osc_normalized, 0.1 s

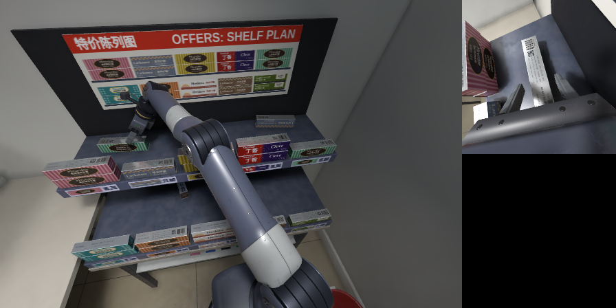R 664 435 351, 6 64 -77, 100 -9 -1, 65. Base. Head -10 46. Camera 21 141 840, 69 -12 -72, -17 -99 0

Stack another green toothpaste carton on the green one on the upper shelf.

[0.006, 0.040, -0.074, 0.000, 0.000, 0.000, -0.18, 0.000, 0.000, 0.000, 0.000, 0.000]
